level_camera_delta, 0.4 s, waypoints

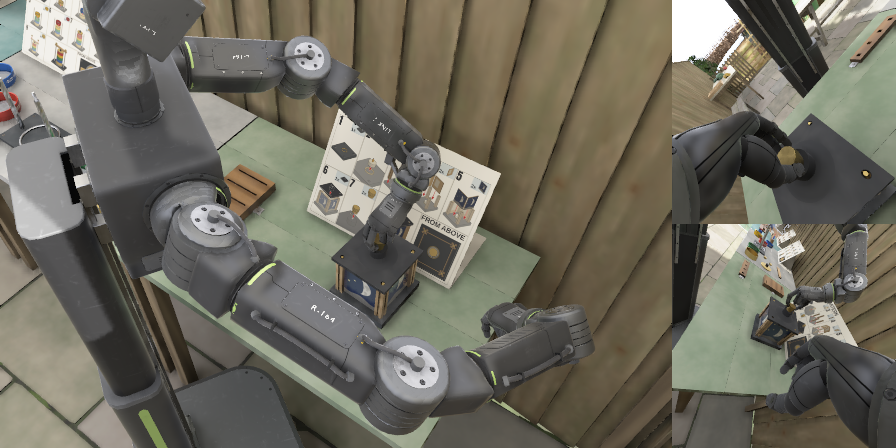R 284 966 548, 0 100 0, -44 0 90, 18, tips 12 17 105, 13 61 105, 5 36 62, -8 33 55, -18 33 50. L 98 1028 832, -1 100 1, 72 0 69, 25, tips 19 -22 104, 19 -59 106, 3 -59 105, -8 -35 48, -18 -34 44. Base. Camera 2020, 1 76 65, 100 -1 0

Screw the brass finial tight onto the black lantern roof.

R500500500499500500499t500500500i500500500m500500500l500500500 L500499499500500500510t497506500i500496500m501495500r500501503l500500502 B500500499
